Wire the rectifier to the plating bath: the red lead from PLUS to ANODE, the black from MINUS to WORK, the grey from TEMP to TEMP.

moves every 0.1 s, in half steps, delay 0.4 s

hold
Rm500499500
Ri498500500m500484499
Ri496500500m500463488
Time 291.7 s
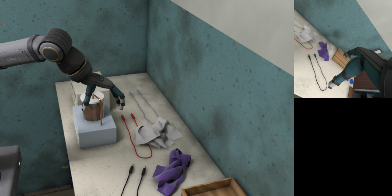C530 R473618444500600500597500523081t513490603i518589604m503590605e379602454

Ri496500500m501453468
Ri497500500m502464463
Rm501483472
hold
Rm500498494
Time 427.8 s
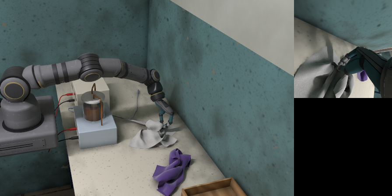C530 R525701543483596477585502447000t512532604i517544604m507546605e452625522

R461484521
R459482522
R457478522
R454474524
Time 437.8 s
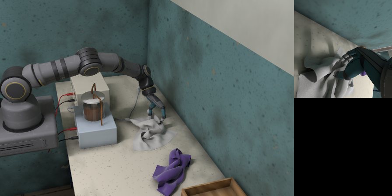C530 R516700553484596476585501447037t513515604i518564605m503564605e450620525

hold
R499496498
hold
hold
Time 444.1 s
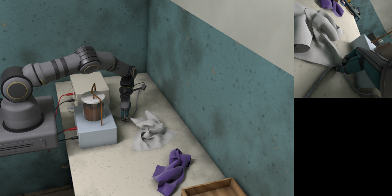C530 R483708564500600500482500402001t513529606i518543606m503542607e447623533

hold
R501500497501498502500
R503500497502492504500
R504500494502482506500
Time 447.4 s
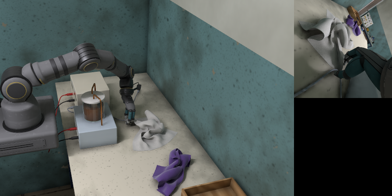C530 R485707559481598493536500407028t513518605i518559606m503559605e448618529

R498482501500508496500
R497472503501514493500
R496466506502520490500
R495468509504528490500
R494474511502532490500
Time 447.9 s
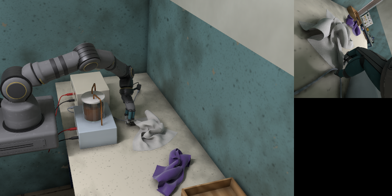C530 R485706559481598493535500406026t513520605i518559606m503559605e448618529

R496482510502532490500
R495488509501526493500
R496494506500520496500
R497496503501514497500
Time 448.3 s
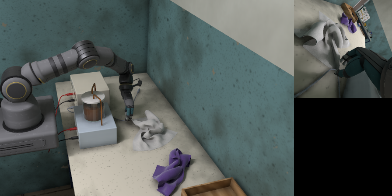C530 R484702561486599497524500403026t513520605i518559606m503559605e447615529

R499498503
hold
hold
hold
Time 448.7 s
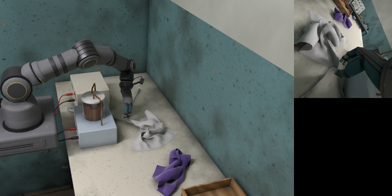C530 R484700562490599499511500401026t513520605i518559606m503559605e447616530

hold
Rt500497500i500505501m500497498
Rt499488501i498514502m501486489
Rt499477500i496524500m501478473
Rt500474498i495524497m501483468
Rt501480497i497516496m501492473
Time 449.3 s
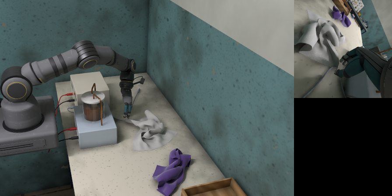C530 R484700563490599500508500400026t513520605i518559606m503559605e447616530

hold
Rm501500491
hold
hold
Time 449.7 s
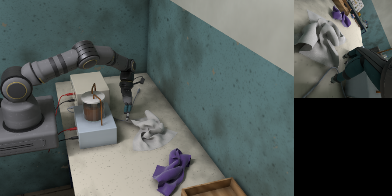C530 R484700563490599500508500400047t512500605i514582606m504538580e447616530

Rm500500499
hold
hold
hold
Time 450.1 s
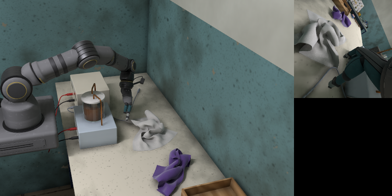C530 R484700563490599500508500400059t513490603i513585605m505537564e447616530

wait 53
Rt500508502i500497501
Rt500514502i500492501
Rt500516501i500488501
Rt500512500i500489500
Rt499510499i499490499
Rt499512500i499490500
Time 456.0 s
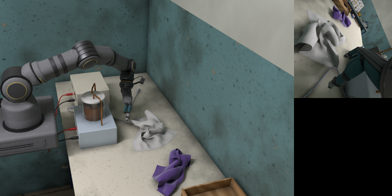C530 R484700563490599500508500400059t513491603i513587605m505537563e447616530

Rt500513500i500489500
Rt500511500i500488500
Rt500505500
Rt501508498i501489498m500500499
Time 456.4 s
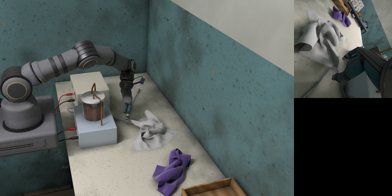C530 R484700563490599500508500400035t513507604i513573606m505537563e447616530

Rt500499500i500498500m499500500
Rt500502499i500496499m499500500
Rt501515496i502485495m500500498
Rt500500501i500500501m501500500
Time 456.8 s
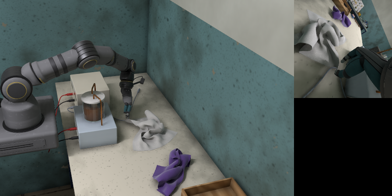C530 R484700563490599500508500400016t513520604i513559605m505537563e447616530

Rt500504500i500497500
Rt499493502i498509502m500500501
Ri499505501
hold
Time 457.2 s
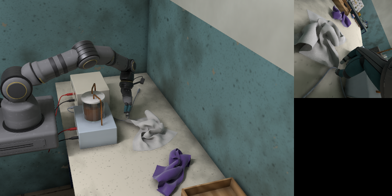C530 R484700563490599500508500400007t513525603i513551604m505537562e447616530

hold
R499504498
R500508500
R497514499
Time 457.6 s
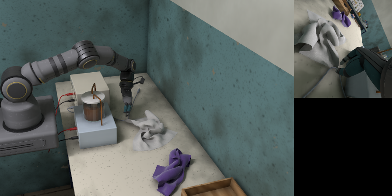C530 R484700563490599500508500400008t513525604i513554605m505537562e447616530

R497516499
R498516496
R498514496
R500512496
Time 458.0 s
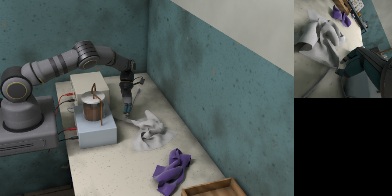C530 R484701563490599500508500400011t512523604i513555606m505537562e447616530

R498512496
hold
hold
hold
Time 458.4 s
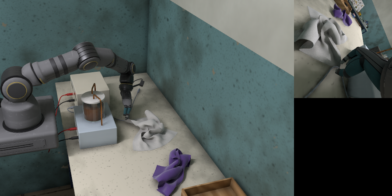C530 R483703563490599500508500400011t512523604i513555606m505537562e447618531

hold
hold
R501502497
R500506496
R499510494
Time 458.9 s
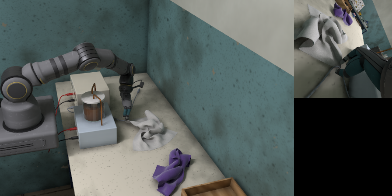C530 R483705562490599499508500400011t512523604i513555606m505537562e447618531

R499512492498502501500
R499512492
R499510494
R499510494
R499508494
hold
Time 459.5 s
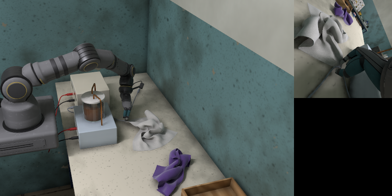C530 R483706562490599500508500400011t512523604i513555606m505537562e447619530

hold
hold
hold
R501500497509504501500i500501500
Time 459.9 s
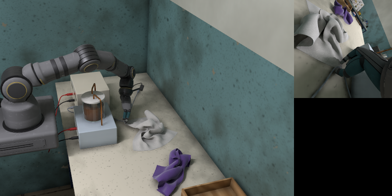C530 R483708561490599499507499400011t512523604i513555606m505537562e448620531

R503498497515508500500t500501500i500499500
R504498494520512500500t501505499i501495499
R503498492515514500500t500502500i500498500
R501500493511514500500t501506499i501494499
R501500493508512499500t501515495i502486495m500500498
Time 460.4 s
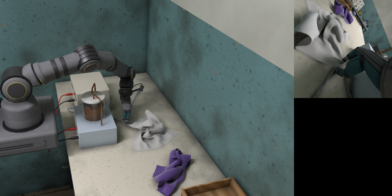C530 R483708561490599500506501400010t512523604i513555605m505537562e448620530

R501500493506512499500t500502500i500499500m500500501
R501498491506510499500t501505499i501495499m500500499
R501498491504508500500t502516493i503484493m500500498
R501500491504506500500t504530483i506471482
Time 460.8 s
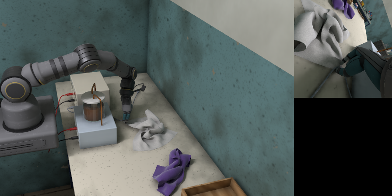C530 R483708560490599509499509400004t513527604i513550605m505537562e449618526

Rt504531482i506472481m500500497
Rt504528484i506474483m500500497
Rt503526486i505476485
Rt502523489i504478488m500500497
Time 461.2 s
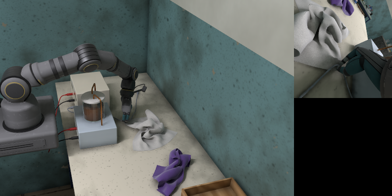C530 R483708559491599513494512401000t514532603i514545604m505537561e449617524

Rt502520491i504481490
Rt501517493i503483492m500500498
R499498498503498501500t501513496i502488495m500500498
R499498498506494499500t501510497i502490497m500500498
R499496498511486500500t500508498i501493498
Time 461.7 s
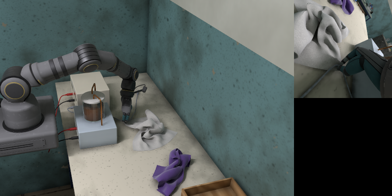C530 R483708559491599514492513401000t514533603i514544604m505537557e450616523

R499494498517476499500t500506498i501494498m500501498
R501492497522468501500t500505499i500496499m500501499
R499492498527464502500t500503499i500497499m500500501
R499492498529464503500t499502499i499498499m500499503
R499492498530464505500i500499500m500499504
